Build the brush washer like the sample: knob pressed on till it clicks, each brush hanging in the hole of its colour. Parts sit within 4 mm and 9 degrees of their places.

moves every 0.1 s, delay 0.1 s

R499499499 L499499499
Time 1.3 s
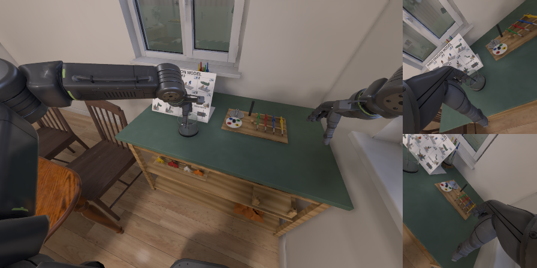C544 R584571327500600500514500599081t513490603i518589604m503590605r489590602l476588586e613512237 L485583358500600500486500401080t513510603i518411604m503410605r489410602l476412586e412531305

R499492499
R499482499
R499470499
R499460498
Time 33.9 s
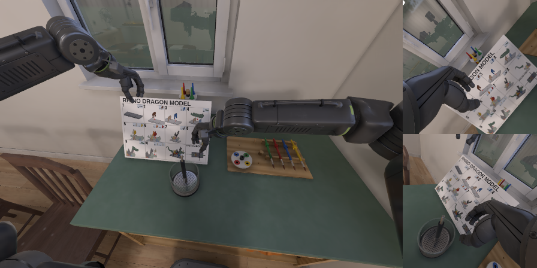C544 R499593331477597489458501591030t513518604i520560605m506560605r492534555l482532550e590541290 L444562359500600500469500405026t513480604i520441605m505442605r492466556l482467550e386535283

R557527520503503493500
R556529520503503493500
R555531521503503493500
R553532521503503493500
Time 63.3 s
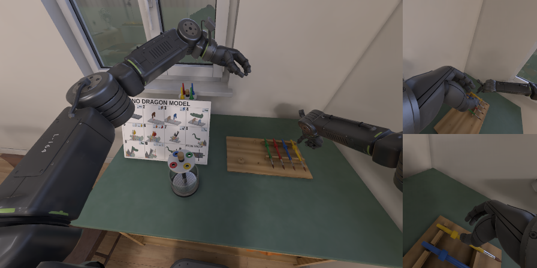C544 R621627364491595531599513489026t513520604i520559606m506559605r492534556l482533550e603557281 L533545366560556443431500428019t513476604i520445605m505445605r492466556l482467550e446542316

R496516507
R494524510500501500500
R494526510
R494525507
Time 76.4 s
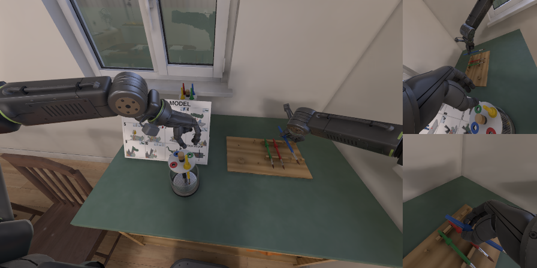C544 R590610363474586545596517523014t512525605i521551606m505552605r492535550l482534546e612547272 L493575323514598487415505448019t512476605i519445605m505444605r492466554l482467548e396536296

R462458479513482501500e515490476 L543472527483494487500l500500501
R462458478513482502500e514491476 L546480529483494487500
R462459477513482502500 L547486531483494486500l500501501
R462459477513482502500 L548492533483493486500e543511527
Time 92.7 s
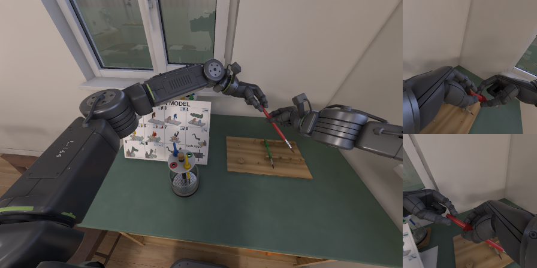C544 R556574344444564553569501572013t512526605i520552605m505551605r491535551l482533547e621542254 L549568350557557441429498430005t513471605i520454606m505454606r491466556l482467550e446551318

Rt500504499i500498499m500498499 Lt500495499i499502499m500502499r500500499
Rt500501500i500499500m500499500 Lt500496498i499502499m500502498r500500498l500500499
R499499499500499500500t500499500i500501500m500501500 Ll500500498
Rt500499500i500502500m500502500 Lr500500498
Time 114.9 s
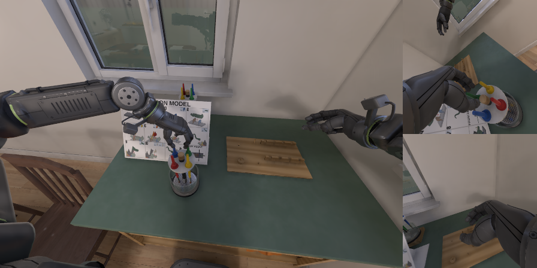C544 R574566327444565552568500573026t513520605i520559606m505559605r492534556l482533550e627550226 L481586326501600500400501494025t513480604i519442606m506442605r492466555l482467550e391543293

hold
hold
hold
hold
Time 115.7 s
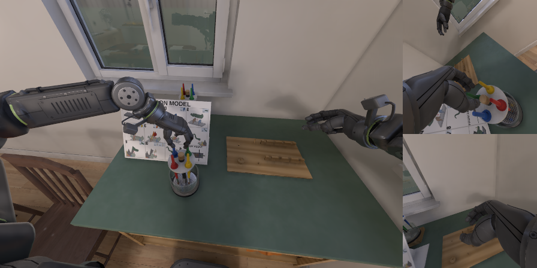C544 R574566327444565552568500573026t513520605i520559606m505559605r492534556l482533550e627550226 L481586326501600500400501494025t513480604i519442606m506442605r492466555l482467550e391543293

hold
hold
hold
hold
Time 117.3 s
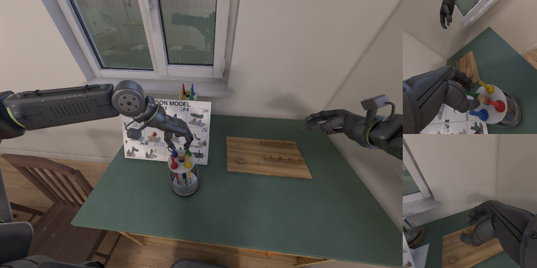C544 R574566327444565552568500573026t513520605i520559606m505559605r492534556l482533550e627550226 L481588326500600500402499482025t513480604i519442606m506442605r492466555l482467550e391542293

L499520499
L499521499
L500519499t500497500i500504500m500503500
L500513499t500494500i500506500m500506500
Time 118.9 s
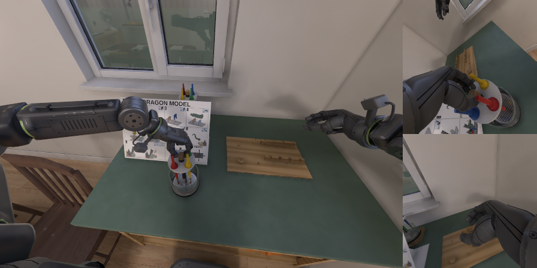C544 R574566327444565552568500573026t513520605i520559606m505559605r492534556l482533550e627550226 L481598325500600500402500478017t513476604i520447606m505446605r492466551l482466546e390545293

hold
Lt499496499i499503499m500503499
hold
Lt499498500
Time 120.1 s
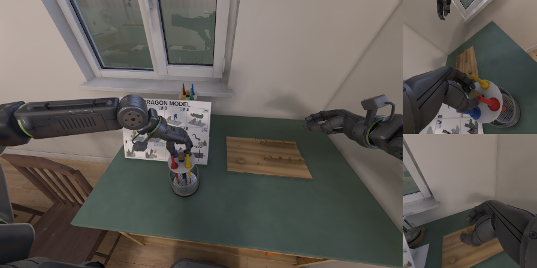C544 R574566327444565552568500573026t513520605i520559606m505559605r492534556l482533550e627550226 L481595326500600500403500477022t513478604i520444606m505443606r492466551l482466546e390544293

L496468494500498500500i500501500r500500502e497487493
L491473489500495500500t500498501i500501500r500501502l500501502e491490487
L486483483499491500500r500501502l500501502
L484496482499490499500r500500502
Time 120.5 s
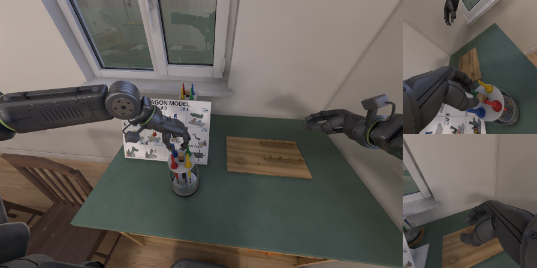C544 R574566327444565552568500573026t513520605i520559606m505559605r492534556l482533550e627550226 L478585323500600500404500472019t513476605i520445605m505444606r492466553l482467548e387541289

L487509486499492500500r500500502l500500501
L492517491500495500500l501500501
L497522496
L499519498t500494500i500505500m500506500
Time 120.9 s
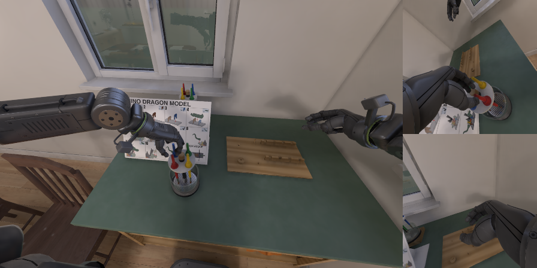C544 R574565327444565552568500573026t513520605i520559606m505559605r492534556l482533550e627550227 L475590319500600500406500465019t513476605i520445605m505444606r492466555l482467549e384543285

hold
L500504499t500494500i500506500m500506500
Lt500494499i500506499m500506499
Lt499494500i500506500m500506500
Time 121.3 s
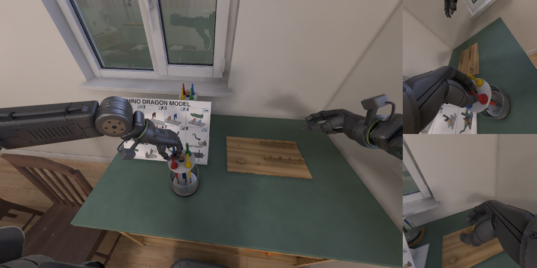C544 R574566327444565552568500573026t513520605i520559606m505559605r492534556l482533550e627550226 L475593319500600500406500465005t513469605i520451605m505451606r492466555l483467550e384545285

Li500505500m500506500
L499500500t499500499i500505500m500500499
L498500501t500494498i499501499m500503498
L496500502t500493497r500500499l500500499
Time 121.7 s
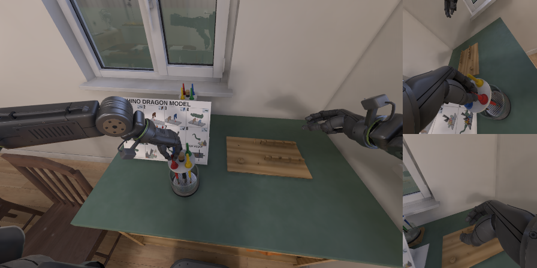C544 R574566327444565552568500573026t513520605i520559606m505559605r492534556l482533550e627550227 L475593320500600500406500465002t513469605i520457605m505452606r492466555l483467550e384545285

L496500503t500493498m500505498r500500498
L496499502500499500500i500501499l500500498
Lt500495499r500500498
Lt500498499i500501500m500502499r500500499
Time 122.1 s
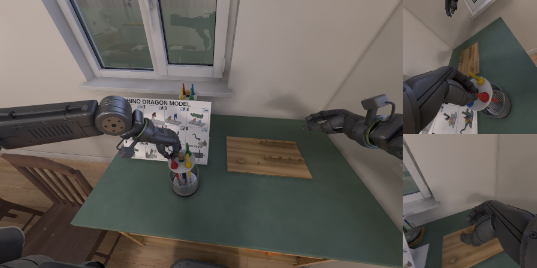C544 R574566327444565552568500573026t513520605i520559606m505559605r492534556l482533550e627550226 L474593320500600499407500464001t513468605i520455605m506452606r492466553l482467548e384545285

L500500499500499500500t500499500i500499500m499500500r500500501l500500501
L500500499t500501500i500498500m500499500
Lt500501500i500498500m500498500
Lt500502500i500497501m500497500
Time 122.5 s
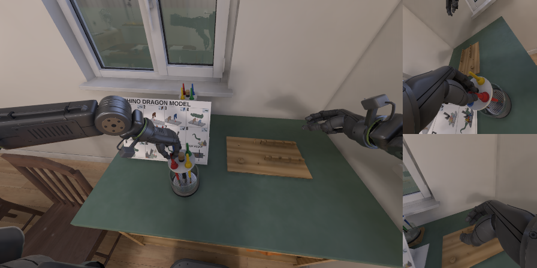C544 R574566327444565552568500573026t513520605i520559606m505559605r492534556l482533550e627550227 L474593320500600499407500463004t513469605i520454605m505451606r492466554l482467549e384545285

Lt500503500i500497501m500497500
L499493499t500507499i500492500m500493499r500500501l500500501
L499481499m500495499
L496468500t499505500i500495500
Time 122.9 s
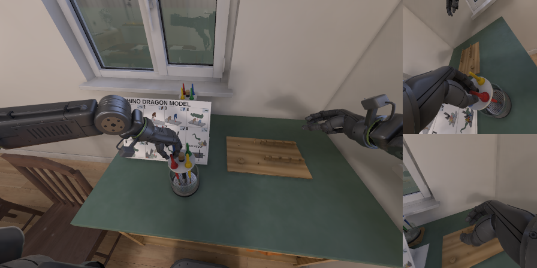C544 R574566327444565552568500573026t513520605i520559606m505559605r492534556l482533550e627550226 L474591320500600499407500463015t513474604i520447605m505445605r492466555l482467549e384544284

L490459501e496488491
L481455503m500501500
L473457505m500501500
L470462506
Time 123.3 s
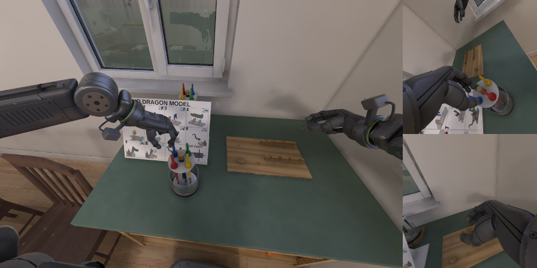C544 R574566327444565552568500573026t513520605i520559606m505559605r492534556l482533550e627550226 L469577322500600500407500463019t512477605i520445605m505445605r492466555l482467550e381541280

L472470505
L480479503
L489489501
L496495500
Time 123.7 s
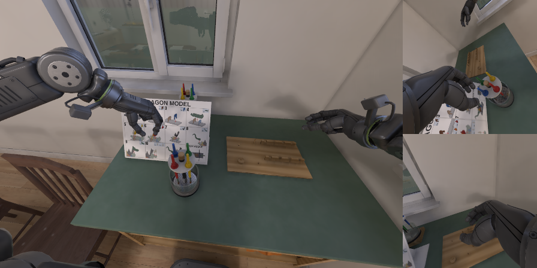C544 R574566327444565552568500573026t513520605i520559606m505559605r492534556l482533550e628550227 L462569324500600499407500463019t512477605i520445605m505445605r492466555l482467550e380542277

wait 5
L500500499
hold
hold
L506507502501495500500t500501500i500499500m500499500
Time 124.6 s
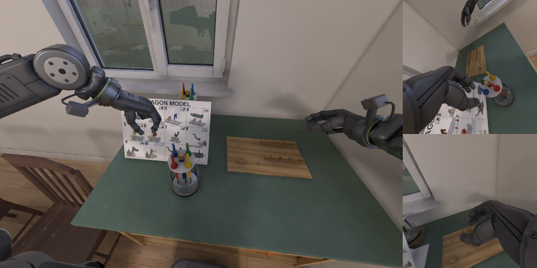C544 R574566327444565552568500573026t513520605i520559606m505559605r492534556l482533550e627550227 L461568324500600499407500463019t512477605i520445605m505445605r492466555l482467550e379542276

L513515506501491500500
L520523510500486500500
L523527513500483500500
L525530513501481500500e515493521
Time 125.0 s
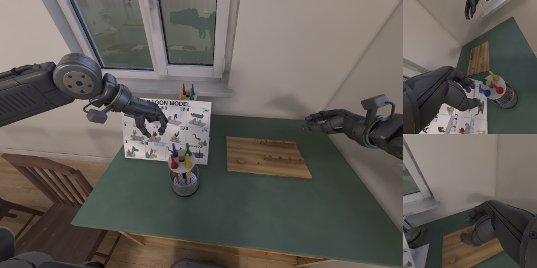C544 R574566327444565552568500573026t513520605i520559606m505559605r492534556l482533550e627550227 L466574326500600499412499453021t512478605i520444605m505444605r492466555l482467550e381541279

L525531513501481499500e515493521
L520532510501485499500
L514533506501490499500
L508535503501494500500
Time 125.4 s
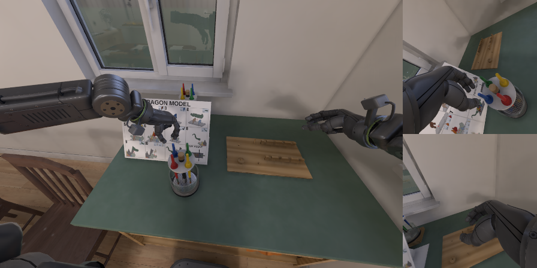C544 R574566327444565552568500573026t513520605i520559606m505559605r492534556l482533550e627550226 L474586331500600500424500435021t512478605i520444605m505444605r492466555l482467550e386540287

L503535501
L500533499
L499529498t500495500i500503500m500503500
L499519499t500493500i500505500m500505500
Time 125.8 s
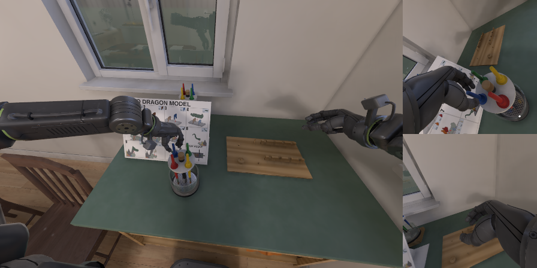C544 R574566327444565552568500573026t513520605i520559606m505559605r492534556l482533550e627550226 L475596332500600500426500433021t512478605i520444605m505444605r492466555l482467550e388543289

L500509499i500505500m500505500
Lt500494500i500506500m500505500
Lt500494500i500506500m500505500
Lt500494500i500506500m500505500
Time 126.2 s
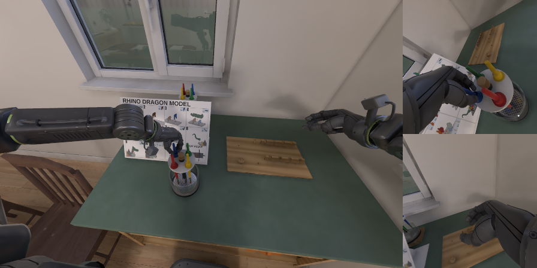C544 R574566327444565552568500573026t513520605i520559606m505559605r492534556l482533550e627550226 L475600332500600501426500433007t512470605i520451606m505450605r492466555l482467550e388545290

Lt500499500i500506500m500501500
L500500500t501494498i500502499m500502499
L501500501t501493497m500502498r499500499l500500499
L503500502t501491498i499501499m500505499r500500498l500499498
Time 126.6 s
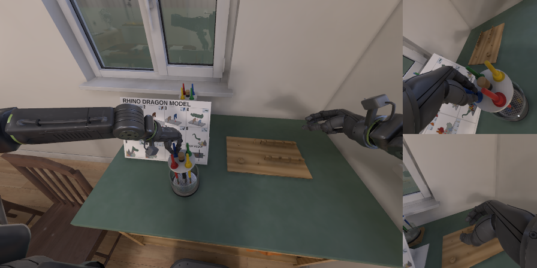C544 R574566327444565552568500573026t513520605i520559606m505559605r492534556l482533550e627550227 L475600332500600501426500433003t513468605i520455605m505451606r492466555l482467549e388545290

L503500502
L503500502t500493499m500505499r500499498
L503500502
L502500502500499500500
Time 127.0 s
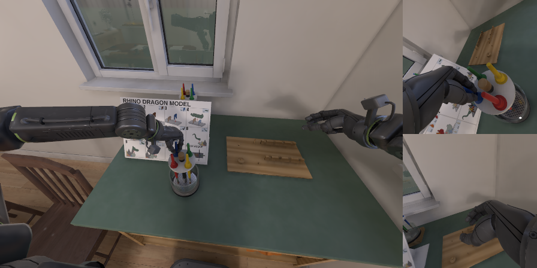C544 R574565327444565552568500573026t513520605i520559606m505559605r492534556l482533550e627550227 L476600333500600501426500433002t512469606i520455606m506452606r492466553l482466548e389545291

Lt501494498m499503498l500500499
L500500500500498500500t501498500i500501500m500501500l500500499
Lt500501500i500499500m500499500l500500501
Lt500501500i500498500l500500501
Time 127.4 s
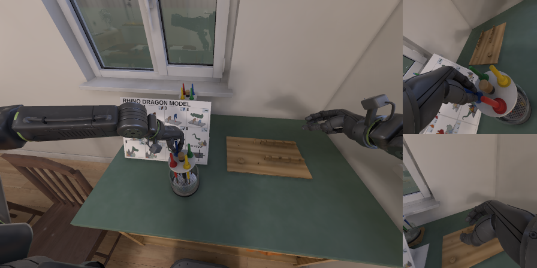C544 R574566327444565552568500573026t513520605i520559606m505559605r492534556l482533550e627550227 L477600333500600500427500432004t512470606i520455606m506451607r492466552l482466547e389544292

Lt500502500i500497500m500498500
Lt500502500i500497500m500497500
L499499499t500506499i500494500m500494500r500500501
L499490499t501510498i500491500m500491499r500500502l500500501
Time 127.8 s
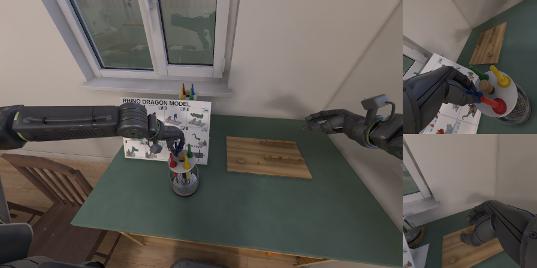C544 R574566327444565552568500573026t513520605i520559606m505559605r492534556l482533550e627550226 L477600333500600500427500432009t512472606i520452606m506449606r492466552l482466548e389544292

L500478499t501507499m500495499r500501502e499488497
L500464499t501503499m500498499r500500502
L498454498
L491452497t500499500r500500501
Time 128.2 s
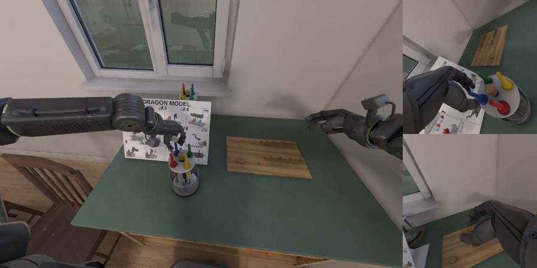C544 R574566327444565552568500573026t513520605i520559606m505559605r492534556l482533550e627550226 L476590333500600501427500432022t513478604i520444606m506443605r492466555l482466549e389540290

L483455496m500501500l501500501
L474461495l501501501
L470466494
L472473495
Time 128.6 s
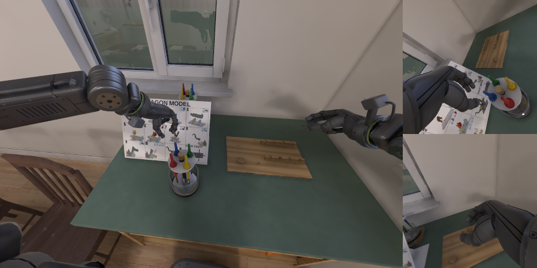C544 R574566327444565552568500573026t513520605i520559606m505559605r492534556l482533550e627550226 L469576332500600501427500432022t513478605i520444606m506444605r492466555l482467550e384538284

L477479496
L486487497
L493494498
L498498499500500500500
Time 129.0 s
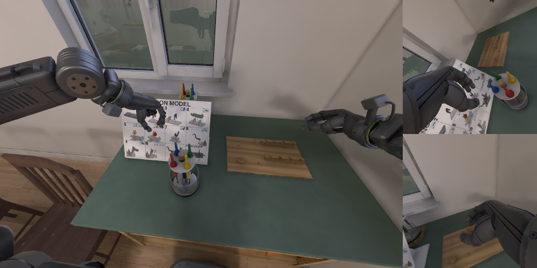C544 R574566327444565552568500573026t513520605i520559606m505559605r492534556l482533550e627550227 L463570331500600501427500432022t513478605i520444606m506444605r492466555l482467550e381539279

hold
hold
hold
hold
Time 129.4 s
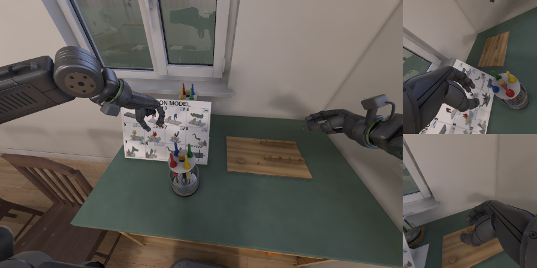C544 R574566327444565552568500573026t513520605i520559606m505559605r492534556l482533550e627550227 L463570331500600500427500432022t513478605i520444606m506444605r492466555l482467550e381539279

hold
hold
hold
hold
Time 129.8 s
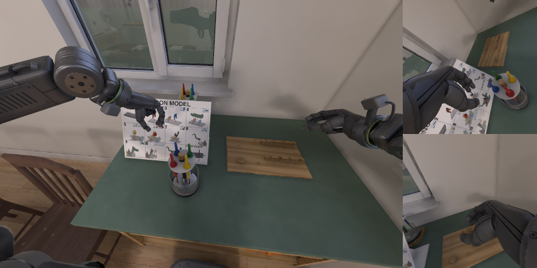C544 R574566327444565552568500573026t513520605i520559606m505559605r492534556l482533550e627550227 L463570331500600500427500432022t513478605i520444606m506444605r492466555l482467550e381539279

done
